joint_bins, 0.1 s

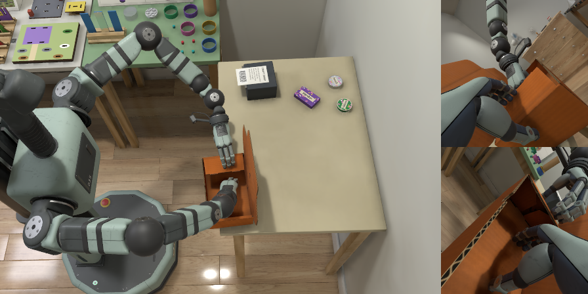R joints 114 12 31 87 -3 -21 -88, 537 -23 815, 14 -2 -99, 6 100 -1, 70, tips 12 -2 105, 18 81 106, 4 81 105, -11 81 102. L joints 107 44 40 94 -18 -30 -92, 522 92 874, 11 -49 -86, -19 84 -50, 63, tips 13 -2 105, 18 -78 105, 3 -77 105, -11 -78 102. Torso joints 659. Base. Camera 576 -541 2155, -5 47 -88, 100 -1 -5

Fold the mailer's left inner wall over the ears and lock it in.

128 128 128 128 128 128 128 219 128 128 128 128 128 128 128 128 128 128 128 128 129 125 126 127 131 129 128 173 128 128 128 128 129 128 128 129 128 128 129 128 128 128 128 128
